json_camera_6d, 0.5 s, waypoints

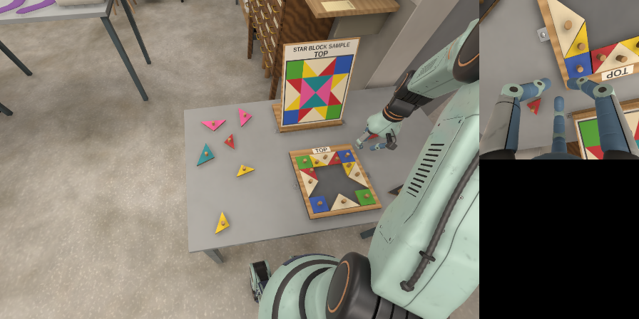R 455 -56 768, 0 51 86, -78 -54 32, 31, tips 0 -23 146, 20 11 146, -20 12 147. Base. Head -8 60. Camera 722, 0 -50 -87
{"arm": {"position": [0.455, -0.056, 0.768], "rotation": [-0.625, 0.673, -0.396, -0.780, -0.538, 0.318], "gripper": 0.031, "thumb": [0.000, -0.023, 0.146], "index": [0.020, 0.011, 0.146], "middle": [-0.020, 0.012, 0.147]}, "base": [0.000, 0.000, 0.000], "head": [-0.141, 1.048]}

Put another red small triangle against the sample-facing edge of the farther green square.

{"arm": {"position": [0.549, -0.136, 0.832], "rotation": [-0.210, 0.843, -0.495, -0.978, -0.179, 0.110], "gripper": 0.031, "thumb": [0.000, -0.023, 0.146], "index": [0.021, 0.012, 0.146], "middle": [-0.021, 0.012, 0.146]}, "base": [0.000, 0.000, 0.000], "head": [-0.141, 1.048]}
